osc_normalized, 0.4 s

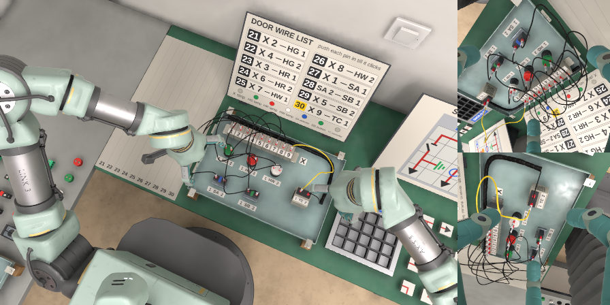R 433 -266 292, 10 11 -99, -96 25 -7, 78, tips 0 -47 147, 40 23 146, -41 23 146. L 383 83 286, 10 -10 -99, 25 96 -7, 120, tips 0 68 147, 59 -34 147, -59 -34 147. Base. Camera 191 -98 1196, 24 11 -96, 41 -91 0

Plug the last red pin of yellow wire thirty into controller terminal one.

[-0.006, -0.108, 0.034, 0.000, 0.000, 0.000, -0.10, 0.000, 0.000, 0.000, 0.000, 0.000, 0.000, 0.000, 0.000, 0.000, 0.000, -0.001, 0.001, 0.000, 0.000, 0.000, -0.70, 0.000, 0.000, 0.000, 0.000, 0.000, 0.000, 0.000, 0.000, 0.000, 0.000, 0.000, 0.000]
